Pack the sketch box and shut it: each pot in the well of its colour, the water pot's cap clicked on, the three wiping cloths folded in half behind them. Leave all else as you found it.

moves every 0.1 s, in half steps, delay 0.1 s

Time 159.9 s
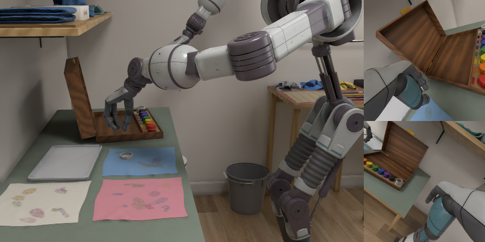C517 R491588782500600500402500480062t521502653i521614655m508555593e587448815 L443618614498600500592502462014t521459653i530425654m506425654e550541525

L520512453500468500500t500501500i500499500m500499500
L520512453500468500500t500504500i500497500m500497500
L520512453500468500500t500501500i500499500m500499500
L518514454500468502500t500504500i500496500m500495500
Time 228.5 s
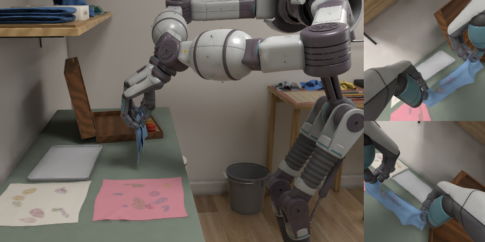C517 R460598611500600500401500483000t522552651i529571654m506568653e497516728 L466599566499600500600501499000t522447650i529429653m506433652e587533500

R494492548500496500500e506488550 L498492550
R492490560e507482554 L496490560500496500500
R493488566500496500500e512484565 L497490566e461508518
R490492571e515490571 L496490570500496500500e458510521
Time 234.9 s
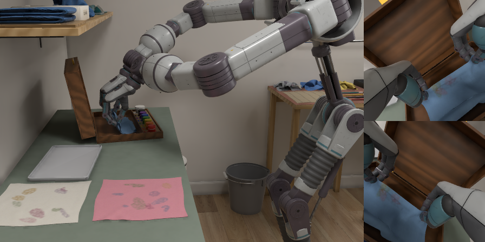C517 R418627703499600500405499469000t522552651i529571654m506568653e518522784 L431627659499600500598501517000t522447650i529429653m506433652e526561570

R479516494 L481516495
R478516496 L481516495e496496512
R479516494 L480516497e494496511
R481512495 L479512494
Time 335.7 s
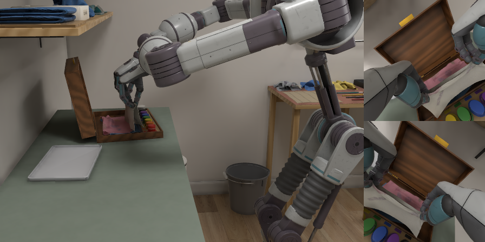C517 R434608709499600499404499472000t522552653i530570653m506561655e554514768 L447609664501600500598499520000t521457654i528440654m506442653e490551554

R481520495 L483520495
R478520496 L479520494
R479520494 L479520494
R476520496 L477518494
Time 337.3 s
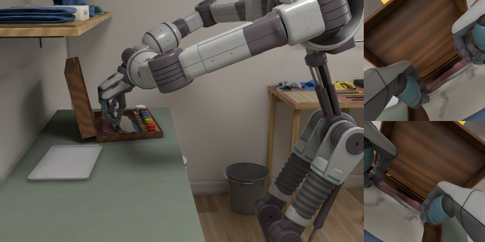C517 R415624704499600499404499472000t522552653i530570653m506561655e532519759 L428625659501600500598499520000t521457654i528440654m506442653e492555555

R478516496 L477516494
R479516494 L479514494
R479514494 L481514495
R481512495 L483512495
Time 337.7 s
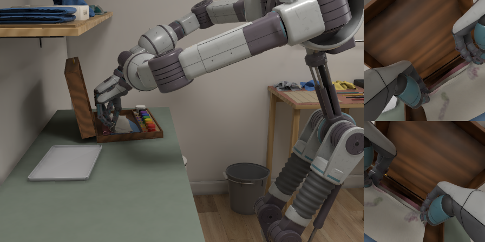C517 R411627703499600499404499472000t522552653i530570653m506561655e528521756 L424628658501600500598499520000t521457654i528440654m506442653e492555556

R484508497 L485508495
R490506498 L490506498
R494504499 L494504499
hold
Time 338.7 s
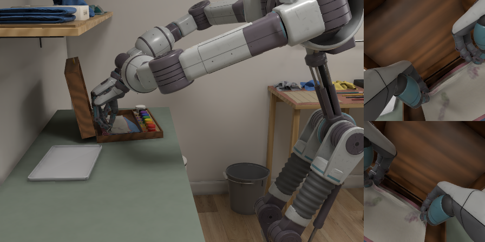C517 R408629702499600499404499472000t522553652i530571653m506564654e525522754 L422630658501600500598499520000t521454653i529435655m506437653e492556557

Rt499479502i500511502m500515501 Lt500515501i500482500m500484500
Rt500489501i500505501m500512502 Lt500509501i500490500m500489501
Rt500497500 Lt500503500i500496499
Rm500502500
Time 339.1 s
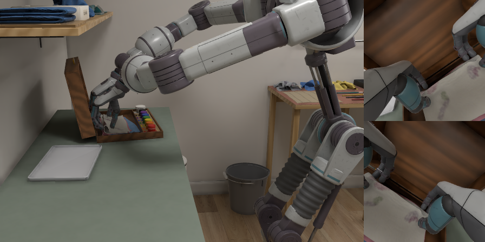C517 R408629702499600499404499472028t521533653i530582655m506581654e525522754 L422630658501600500598499520028t521467653i530417655m506419654e492556557

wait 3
Li500501500
hold
hold
R498498500 L498498500
R496496499 L496496499
R494494499 L494492499
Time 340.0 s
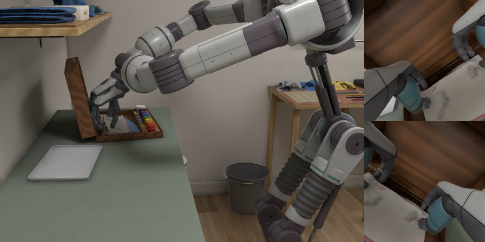C517 R408628702499600499404499472028t521534653i530582655m506582654e525522754 L421629658501600500598499520028t521467653i530418654m506418655e492556557

R492492497502500500500 L492490499
R492488497 L492488499
R492484497 L492486499
R496476499 L498478500
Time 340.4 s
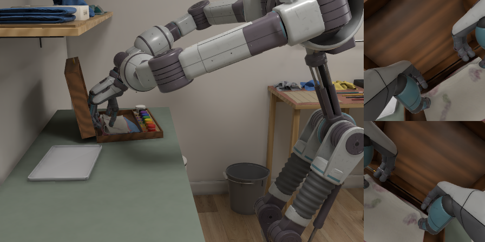C517 R407627702499600500404499472028t521534653i530582655m506582654e525521754 L420627657501600500598499520028t521467653i530418654m506418655e492554557

R502470502t500499500m500501500 L504468501i500499500e493480495
R512464504 L512464502e491478492
R523462506t500498500i500502500m500502500 L520462503t500502500i500497500m500498500
R537460510t500498500i500503500m500502500 L537462508498500500500m500497500
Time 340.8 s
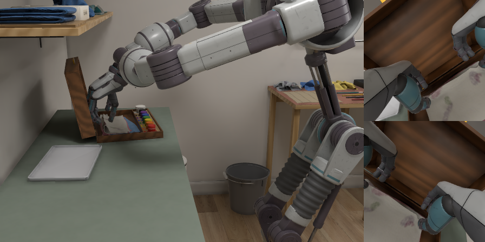C517 R408620702499600500404499472029t521533653i530582655m506583654e528519756 L421621658500600501598500520029t521467653i530417654m506418655e490551555

R548456516i500502500e550476531 L551456510m500498500
R558456518t500497500i500503500m500503500 L559454512t500503500i500497500m500497500
R560456516t500498500i500501500m500502500 L561456512t500502500i500498500m500498500
R560458516t500496500i500504500m500504500 L561456512t500504500i500496500m500496500e495486495
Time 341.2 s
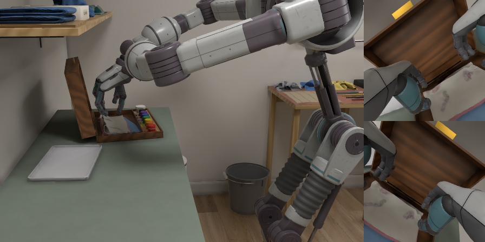C517 R418611705498600500404499472035t521531653i530586655m506586654e540515763 L431612659500600500598500520035t521470653i530414654m506414655e490549553

R556458515t500498500i500501500m500501500 L559458514t500502500i500499500m500499500e494484499
R552462515t500496500i500504500m500504500 L553460511t500504500i500496500m500496500e496484499
R543466511t500498500i500501500m500501500 L547468510t500502500i500499500m500499500e498490502
R531476509t500497500i500503500m500503500 L533476508t500503500i500497500m500497500
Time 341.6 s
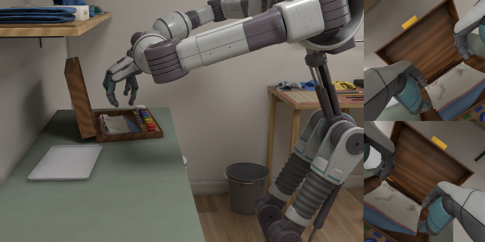C517 R429603708498600500404498472041t521527653i530589655m505589654e552513768 L443604662500600500598500520042t521473653i530411654m506411655e489546552

R519488505 L519488505
R508494503 L508494503
hold
L500500500
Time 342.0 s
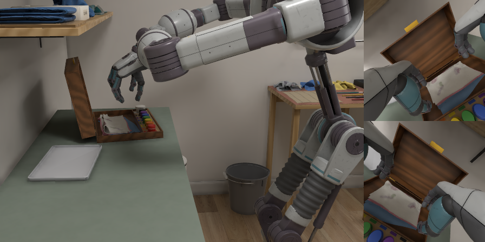C517 R433600710499600500404499472045t521525653i530591655m505591654e555513769 L446601663500600500598500520046t521475653i530409654m506409655e489546553

hold
Ri500501500
Rt501495501i499506501m500495498
Rt501484502i497518502m501479485
Rt501473502i494530500m502465461
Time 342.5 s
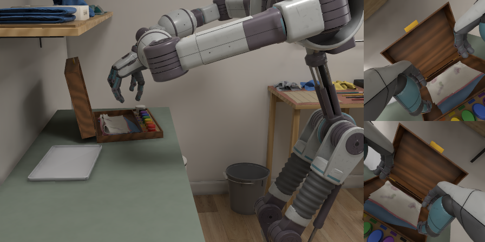C517 R432600710499600500404499472049t521522653i529595656m505588653e555513769 L446601663500600500598500520046t521475653i530408654m506409655e489546553

Rt500472499i493529497m502471450
Rt500478497i495519496m502486458
Rt500487497m501497481
Ri499503499m501499493
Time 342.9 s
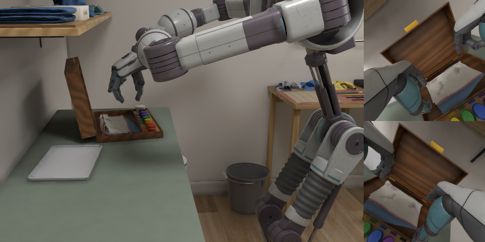C517 R432600710499600500404499472080t521491653i522628653m508554598e555513769 L446601663500600500598500520046t521475653i530408654m506409655e489546553

Rt500497499m500500496
hold
R502500500498500500500 L501500496
R502498498496502501500 L501498492
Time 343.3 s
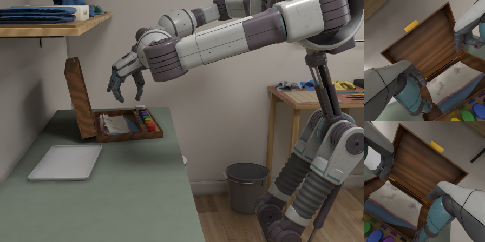C517 R432600710499600500404499472085t522486652i522629653m508554593e555513769 L446601663500600500598500520046t521475653i530408654m506409655e489546553

R502494498493506503500 L503498484
R503492496491510505500 L506496477
R505490497489514508500 L508496467
R507488497486518510500 L509496459
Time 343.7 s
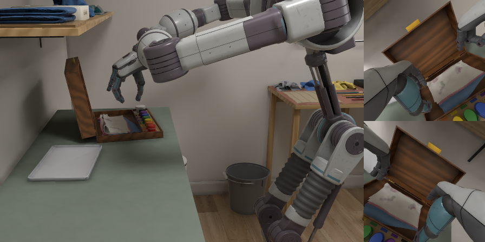C517 R433599709497600495403495477085t522486652i522629653m508554593e558513770 L447601659500600500598500520046t521475653i530408654m506409655e489547548

R509484495482522509500 L508496453e500496451
R509482493480522511500 L510494449e501494447
R509484495480522513500 L510492449e503494448
R509486495480522511500 L510494449e505498448
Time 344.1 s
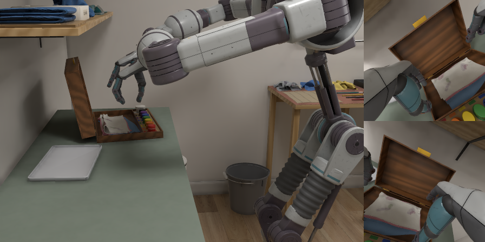C517 R434596707487598484401486493085t522486652i522629653m508554593e565513772 L449600649500600500598500519046t521475653i530408654m506409655e489546538

R507486493480522511500 L510494449e505496448
R505484493480522511500 L511494447e507496446
R506484491480524513500 L511492447e508496449
R505484495480524511500 L511494447e508496449
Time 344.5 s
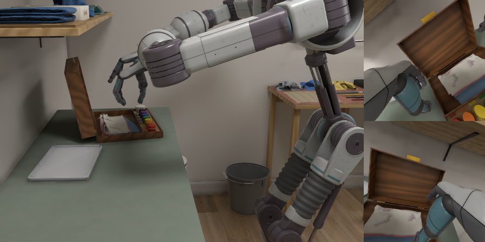C517 R435592706476593473403479511085t522486652i522629653m508554593e570513773 L451598639500600500598500520046t521475653i530408654m506409655e490545527

R506488491480524511500 L510496449e510498449
R501486492480524511500 L508494449e510496449
R500484490480522513500 L508494449e512494449
R498486489480522511500t500501500i500499500 L509498447e515496448
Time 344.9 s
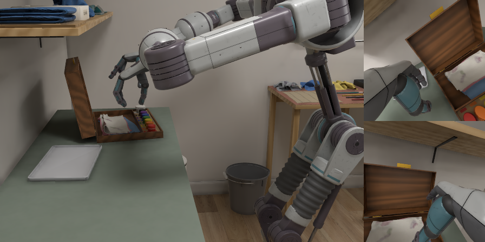C517 R435589704464587465408474530085t522486652i522629653m508554593e572513773 L453597628500600500598500520046t521475653i530408654m506409655e493545517

R492480485480524511500 L509496445500502500500e517494444
R489478482480524511500t500502501i500498501 L509496443e518494442
R483476479480522513500 L510498441e520494440
R480474476480522513500t500504501i500497501 L508498440500502498500e524494439
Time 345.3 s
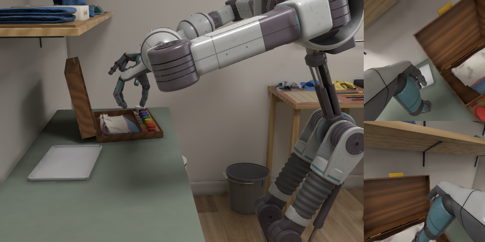C517 R433585701451578460417472548083t522487652i522628653m508554593e570514773 L455596617500600500598500519046t521475653i530408654m506409655e497544505

R474474473480524511500t500503501i500498501 L506498440500504498500e526492439
R470476473482524511500t500503501i500498501 L508500439e529492438
R468476472482524511500 L508500439500502500500e528492440
R468474474482522511500t500502500 L506498438500502500500
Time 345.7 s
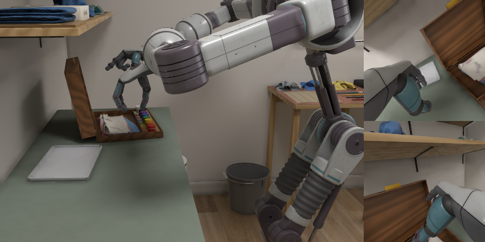C517 R427579695439567459428474564078t522491653i522625654m508554593e561514771 L457596604500600500599500517046t521475653i530408654m506409655e502542492

R468476472480522511500t500501500i500498500 L508498439500504500500
R468476472480524513500t500506501i500492502m500500498 L508498439
R468476470480524513500t500501500i500497500m500501500 L508498440500502500500e536486443
R468476472482524511500t500503501i500497501m501500500 L506500440500502500500
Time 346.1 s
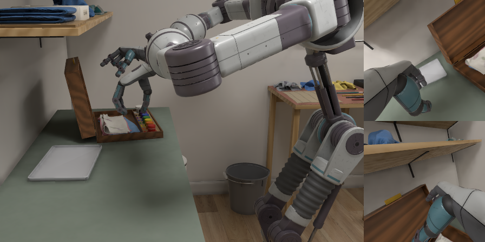C517 R420573690427556461442479578072t522495654i522620656m508554592e550516767 L459595592500600500599500515046t521475653i530408654m506409655e510541480

R466476472482524511500t500509501i500491501m500500498 L506498438500504500500
R466476472482522511500t500501499i500500499m500500501e434504471 L508500440
R470478473482520509500t500500499i500501499m500500501 L507498444500502500500
R474478475484518510500t499496499e452520474 L506498450500502500500
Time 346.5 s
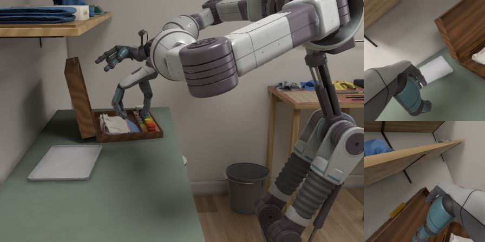C517 R413568684417545466456486589065t522499654i522615656m509554592e538517762 L460595580500600500599500513046t521475653i530408654m506409655e518538469

R476482476487518508500e461548475 L507498455
R473482477486518510500t499500500e466566472 L505498456500502500500
R473482477486518510500t500507501i500494501m500500498e468570470 L505498456500502500500
R477482480487516508500t500500499i499500500m499500500e474564473 L505500460
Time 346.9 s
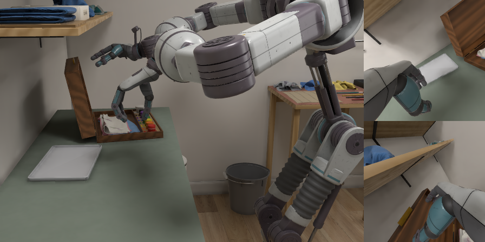C517 R408563680411536472468494595069t521497654i522618655m509554593e530528756 L461595570499600500599501511046t521475653i530408654m506409655e526536461

R484490485491512507500t500502499i499499499e480552476 L505502468500502498500
R489492492493508505500t500505500i500494500m500500499e486534484 L502500478
R493494495495506503500t501500500i500503499m501500500e491518490 L500496488
Rt500499500i500502500
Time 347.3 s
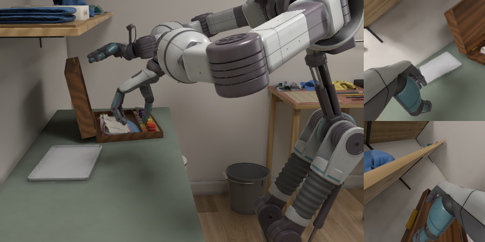C517 R405560677408531477476500597061t521502653i521612655m508554592e527536753 L462595564500600501599500510046t521475653i530408654m506409655e530535457

Rm500500501
hold
hold
hold
L499502508500502502500i500501500
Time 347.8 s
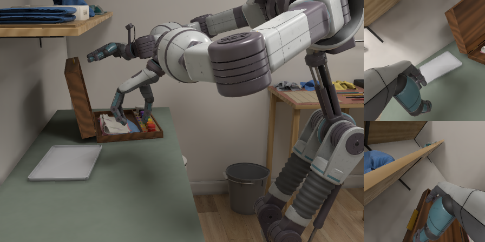C517 R404561677408531478477500597065t521500653i521616655m509554593e527536752 L462595564500600501599500510046t521475653i530408654m506409655e530535457

L497504518499504504500t501499500m500502500
R500500500 L496510536499506504500t501497500m500501500e478508521
L494514552501508506500t501493499i500503499m500502499e469514529
L490520573500512510500t500498500i500502500m500503500e459522542
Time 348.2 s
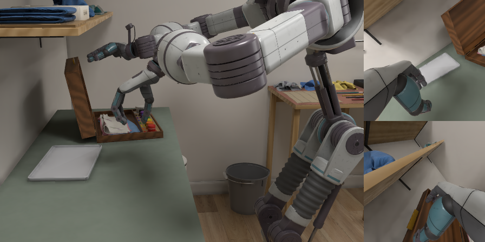C517 R405560677408531478477500597065t521500653i521616655m509554593e527536752 L461596571497600501600503506042t522472653i530410654m506410654e526537461

L490526586500516512500t500497500i500503500m500505500e455532551
L488524595502518514500i500503501e454532559
L488530597502518512500t500497500i500503500m500505500e457536562
L488528597502518514500t500497500i500504500m500504500e459536564
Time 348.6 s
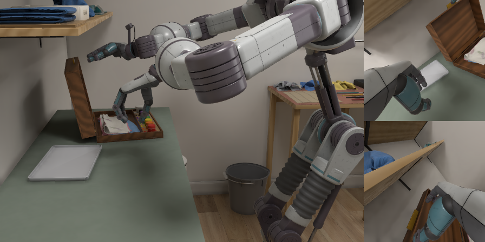C517 R405561677408531478477500597065t521500653i521616655m509554593e527536752 L459602589489599502599511495034t522469653i530414655m506415654e517543473

L488526597502518514500i500505500m500504500e461534565
L490530598502518514500t500497500m500504500e465536565
L488528597504518515500t499497500i500504500m500504500e467534567
R500498500 L488528597504518515500t499497500i500505500m500504500e471532568
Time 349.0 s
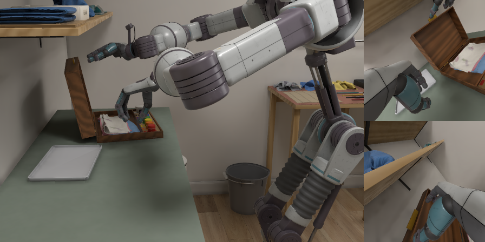C517 R404560677408531478477500597065t521500653i521616655m509554593e527536752 L456607609479598505596521482026t522466653i530419655m506421655e509550487

L486530597502516514500t500497500i500505500m500504500e472532568
L480528594502516514500t500497500i500505500m500504500e474528569
L477530589502516512500t500497500i500505500m500504500e479526565
L473528579t500497500i500504500e481524564
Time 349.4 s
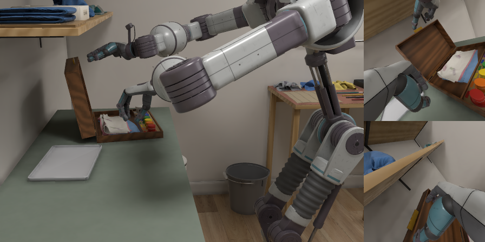C517 R405561677408531478477500597065t521500653i521616655m509554593e527536752 L452613629472596508591530472017t521462653i530425655m506426655e503556501

L469524568501504504500t500496500i500504500m500503500e482520562
L466526561t500496500e484518560
L462528559t500496500i500503500m500503500e484516560
L460524558502500500500t500496500e486512561
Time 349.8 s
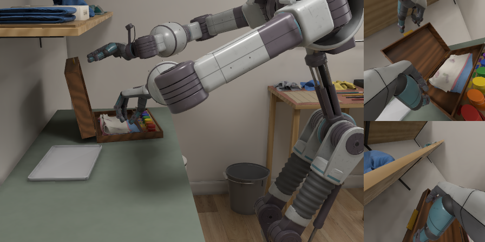C517 R405560677408531478477500597065t521500653i521616655m509554593e527536752 L445618642470595509590531470009t522458653i530429655m506429655e499559514

L460526556t500496500i500503500m500503500e488512559
L457524550t500496500i500505500m500505500e491510557
L456524543t500496500i500505500m500505500e492508551
L463518528t500496500m500504500
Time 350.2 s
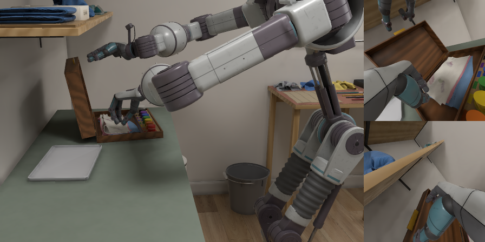C517 R405560677408531478477500597065t521500653i521616655m509554593e527536752 L436623653471595509590531470000t522453653i530434655m506434655e497561526

L469512513t500496501
L473508502t499496500
L472508497t500494498i500506498m500503499
L472508497t501491497i500507498
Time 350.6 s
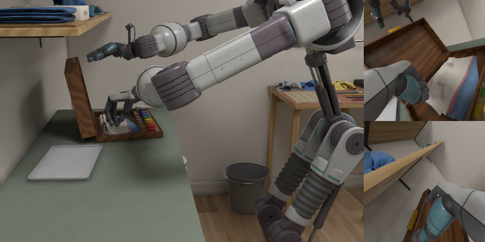C517 R405560677408531478477500597065t521500653i521616655m509554593e527536752 L430626655470595509590531470000t521450653i530435655m506436654e496562530

L474508500t501495498i500505498m500502499
L478510498t500498499i500503499m500499500e497496506
L482512497t501494498i499508498m500503499
L486510498t502484494i499514495m501506498
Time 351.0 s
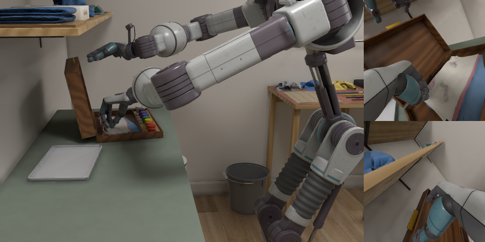C517 R405560677408531478477500597065t521500653i521616655m509554593e527536752 L425628654470595509590531470000t521450653i530436655m506437654e496561531

L488512498t503475490i499520492m501509496
L488510498
L490508496
L494504499t504476490
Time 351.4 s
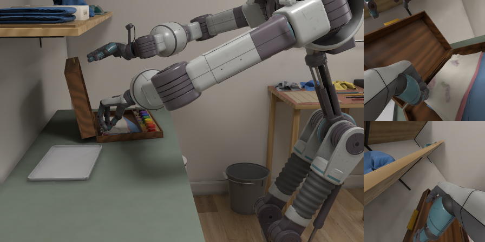C517 R405561677408531478477500597065t521500653i521616655m509554593e527536752 L423630654470595510590531470000t520449653i529437655m506441653e496562531

L496504499
hold
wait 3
L500504500
L500506500
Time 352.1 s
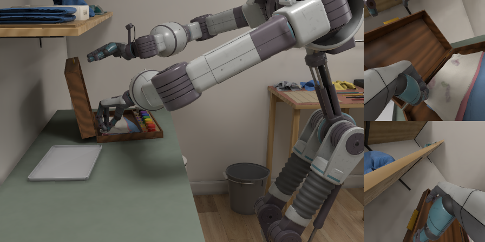C517 R405560677408531478477500597065t521500653i521616655m509554593e527536752 L423630654470595510590531470000t520449653i528437655m506441653e496562532

L500508500
L498508500
L498508500
L500506500
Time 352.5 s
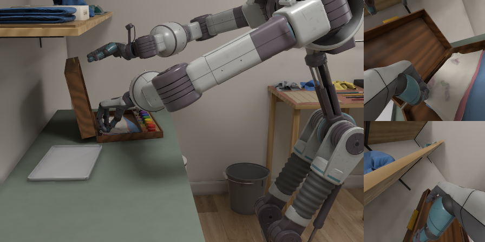C517 R405560677408531478477500597065t521500653i521616655m509554593e527536752 L422632654470595510590531470000t520449653i528437655m506441653e497563532

L500502500
hold
hold
L498500500
L496500499
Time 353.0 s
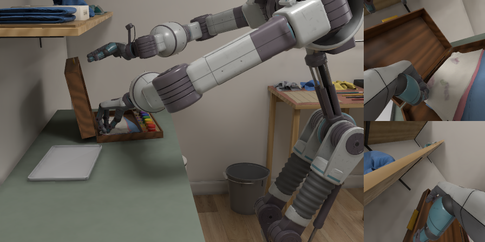C517 R405560677408531478477500597065t521500653i521616655m509554593e527536752 L422632654470595510590531470000t520449653i528437655m506441653e497564532

L494500499
L492500499
L490500498
L490500496e496490501
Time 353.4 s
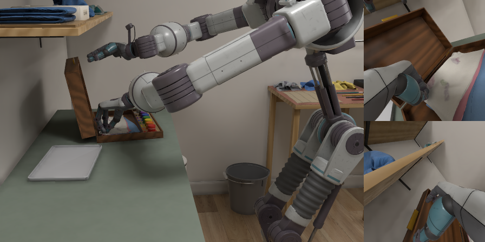C517 R405560677408531478477500597065t521500653i521616655m509554593e527536752 L421632654470595510590531470000t520449653i528437655m506441653e497563532

L492500497e496490501
Le498496500
L500502500
hold
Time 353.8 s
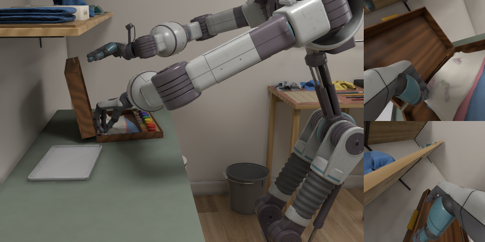C517 R405561677408531478477500597065t521500653i521616655m509554593e527536752 L420632653470595510590531470000t520449653i528437655m506441653e496562532

hold
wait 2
L500502500
L500504500
L500506500
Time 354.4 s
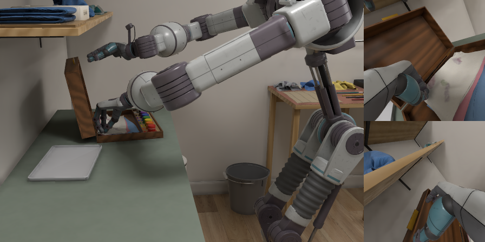C517 R405560677408531478477500597065t521500653i521616655m509554593e527536752 L420632653470595510590531470000t520449653i528437655m506441653e496562532

L500506500
L500506500
L500506500
L500500500
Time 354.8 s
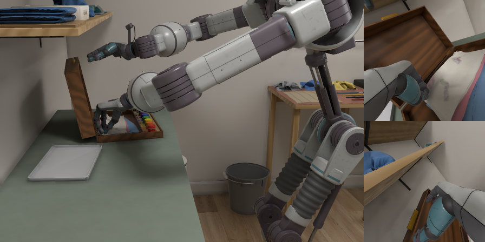C517 R405560677408531478477500597065t521500653i521616655m509554593e527536752 L420633653470595510590531470000t520448653i528437655m506441653e497563533

hold
hold
hold
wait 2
L498500500
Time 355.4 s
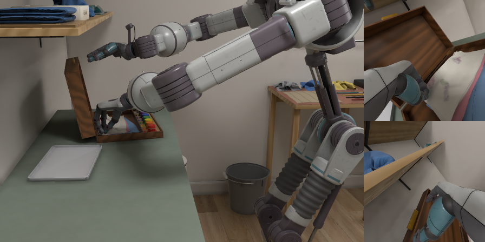C517 R405560677408531478477500597065t521500653i521616655m509554593e527536752 L420633653470595510590531470000t520448653i528437655m506441653e497563533

L498496500
L500490500
L502486500
L504482501
L504478501i500519492
